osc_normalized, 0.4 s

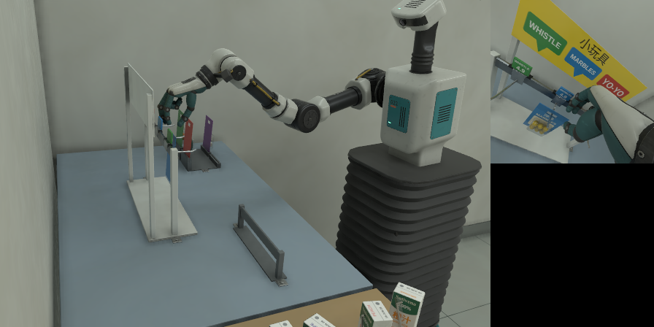R 775 -203 249, 26 -1 -97, 95 -15 26, 21, tips 15 30 124, 23 63 125, 6 70 127, -10 40 66, -21 39 59. Base. Camera 1178 925 606, -46 -81 -37, -88 48 6

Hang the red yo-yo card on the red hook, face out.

[-0.237, -0.394, 0.038, -0.002, 0.030, 0.022, 0.61, 0.000, 0.000, 0.000, 0.000, 0.000, 0.000, 0.000, -0.023, -0.010, 0.000, 0.000, 0.000, 0.000, 0.000, 0.000, 0.000, 0.000, 0.000]
